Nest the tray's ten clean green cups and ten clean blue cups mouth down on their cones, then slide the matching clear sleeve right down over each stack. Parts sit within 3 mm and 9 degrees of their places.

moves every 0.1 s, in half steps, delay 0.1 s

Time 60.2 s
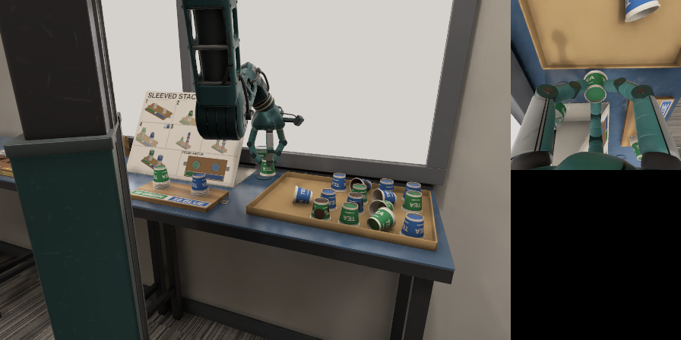C519 R506568476501600500419501441031t500477652i520511652m478512652e483526401

R393482493501472502500
R393482493499472503500
R393484495498472501500
R393484495498470501500
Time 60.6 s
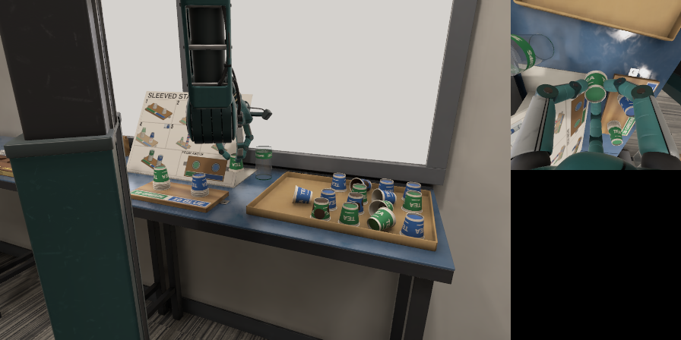C519 R482565474501600501433501426031t500477652i520511652m479512652e479526398

R393482495499470503500
R391482494499472503500
R393482493501472502500
R395484494501472502500
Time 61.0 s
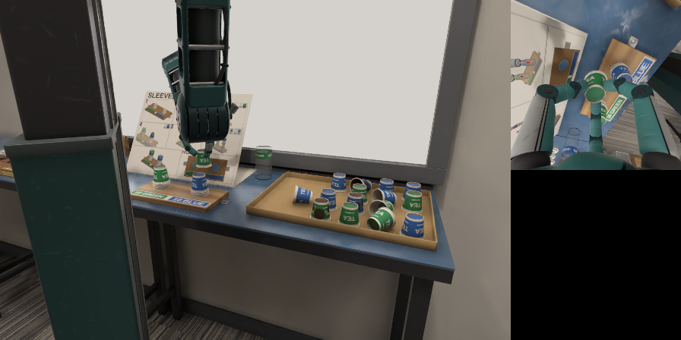C519 R459561472501600500451500413030t500477652i520511652m479512652e474526400

R395486494499472503500
R406492493498476501500
R427504495498482501500
R453508497501490502500
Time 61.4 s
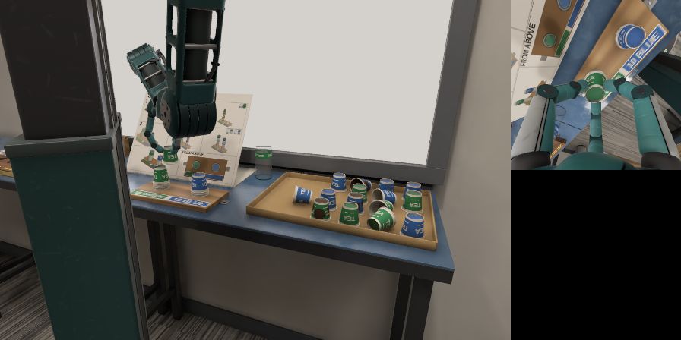C519 R437558471501600500469500405030t500477652i520511652m479512652e467524403

R481504499501496502500
hold
hold
hold
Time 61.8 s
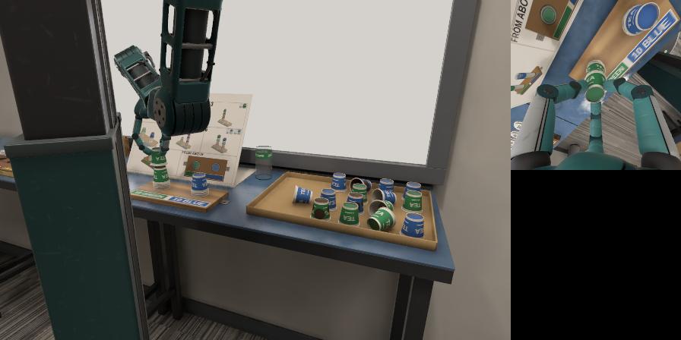C519 R431559470500600500474500403030t500477652i519511652m479512652e465523404

R502520499
R504538498
R501544497
R499542498
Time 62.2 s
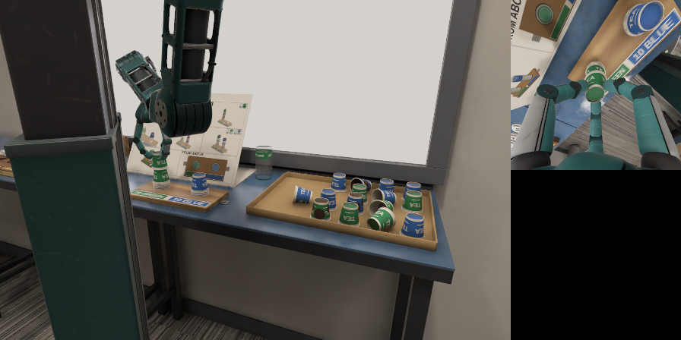C519 R431563470500600500474500403030t500477652i519511652m479512652e466524403

R500534500
R500524500t500503499i495498499m505498499
R500516500t500501500i498499500m502499500
Rt500500499i501500500m499500500
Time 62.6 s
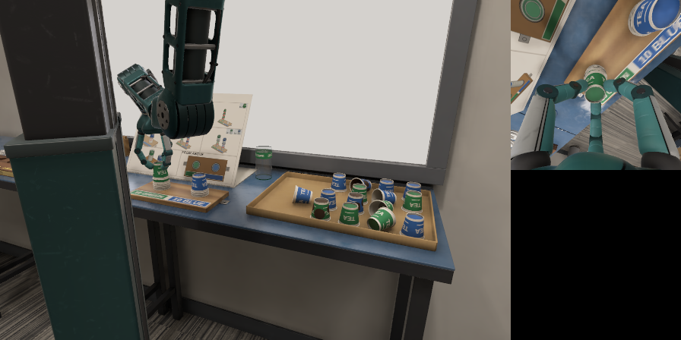C519 R431570470500600501474500403030t500477652i519511652m479512652e467524402

R502506499t500499500i501501500
Rt500499499i502501499m499501499
R500500500t500498500i502501500m498501500
Rt500495500i505503500m495503500
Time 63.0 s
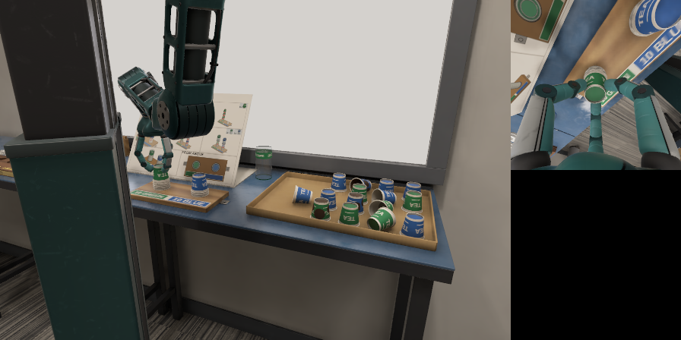C519 R431571470500600500474500403034t500475652i521512652m477513652e467524402

Rt500494500
Rt500496500i504502500m497502500
hold
R500482500
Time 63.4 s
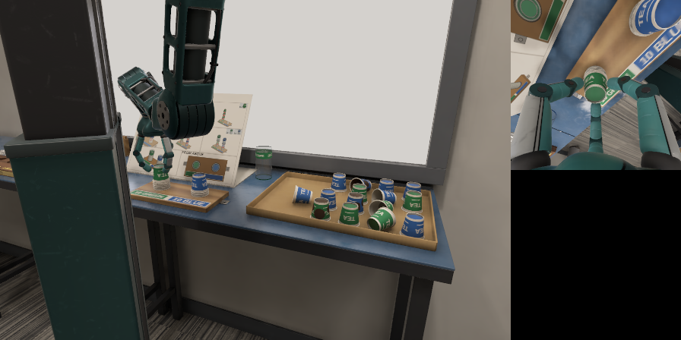C519 R431571470500600500474500403045t500469652i526515652m473516652e467524402

R500460500m500500501
R522454500500506500500
R552460500500512500500
R581478500500520500500
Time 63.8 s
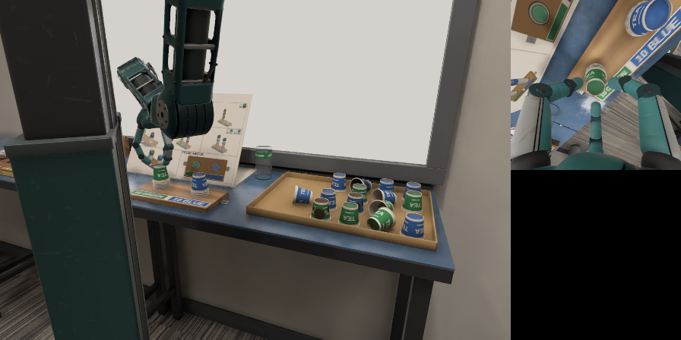C519 R433565470500600501472501404046t500469652i526515652m472516653e467524402

R599494500500526500500
R606504501499528498500
R606508501499528498500
R606510501500528500500
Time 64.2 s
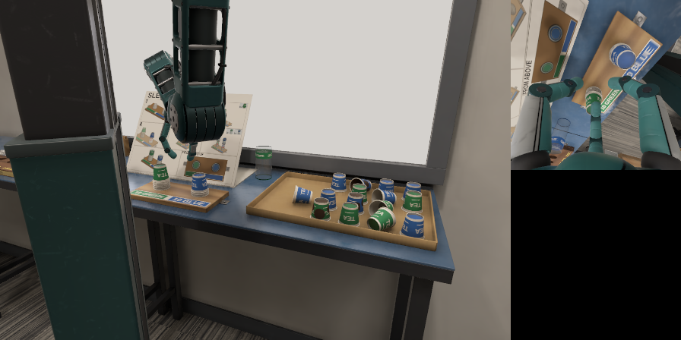C519 R453562470500600501456500410046t500469652i526515652m473516653e474526398

R604510500500528500500
R606510499499530498500
R606508501499530498500
R606510501501530497500
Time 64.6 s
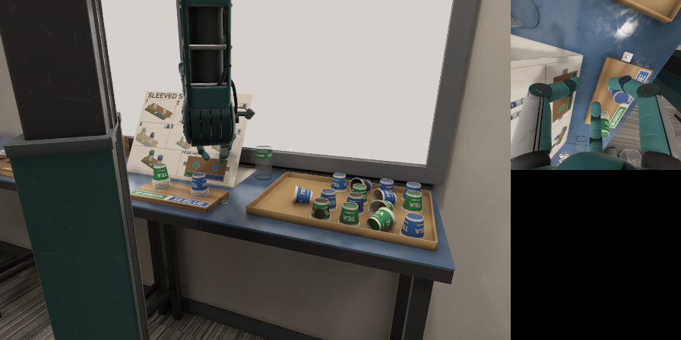C519 R476564470499600500437500422046t500469652i526515652m473516653e479527395

R605510502501530497500
R605510502499528498500
R605508502499528498500
R606508501501528497500
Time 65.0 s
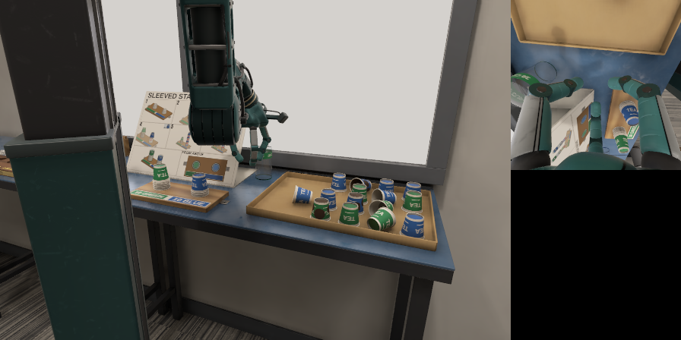C519 R499566471499600500422499438046t500469652i526515652m473516653e482527396

R606510501501528497500
R606510501501528497500
R605508502499526498500
R606508503499526498500
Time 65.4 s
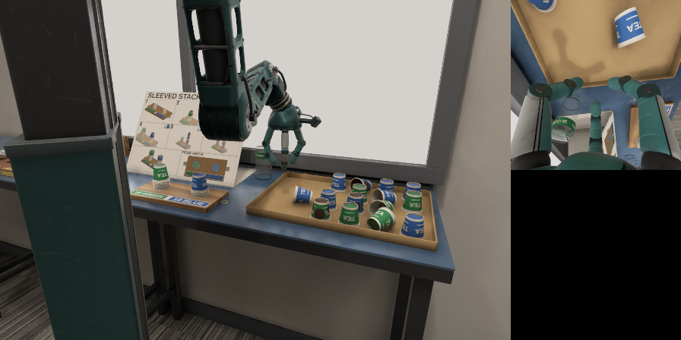C519 R522569471499600500410500456046t500469652i526515652m473516653e487525401

R606508503501526497500
R605510502501524497500
R602510501502522499500
R586510500502518499500
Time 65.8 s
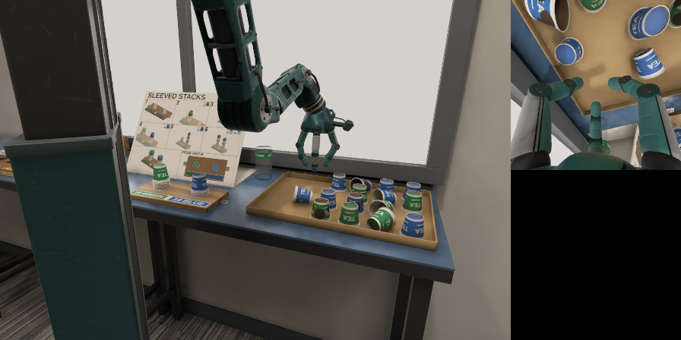C519 R545571471500600500404500474046t500469652i526515652m473516653e496522409

R562510502499514498500
R535506502
hold
hold
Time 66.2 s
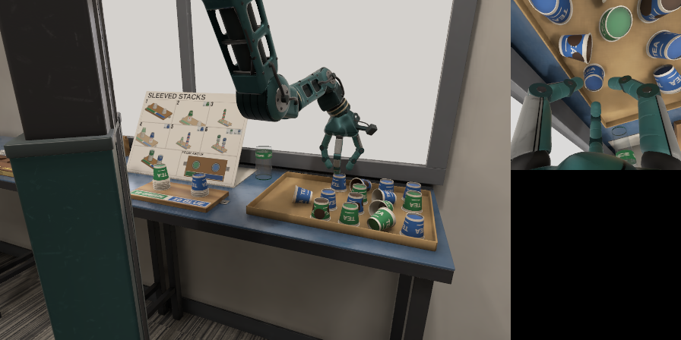C519 R559573471499600500401499484046t500469652i526515652m473516653e504518415

hold
R500514500
R500530500t500502501i499499501m502499500
R500532500t500502500i498499500m504498499
